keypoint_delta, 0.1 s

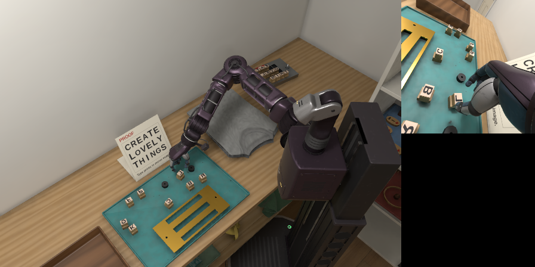R -74 1172 816, 8 99 -15, -93 1 -37, 22, tips 12 16 105, 13 63 106, 5 37 62, -8 34 55, -18 33 50. Base. Camera 1246, 0 76 65, 100 -1 0

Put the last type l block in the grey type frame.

R506500496492502496478500518t500500500i500500500m500500499r500500500l501500500 B500500500
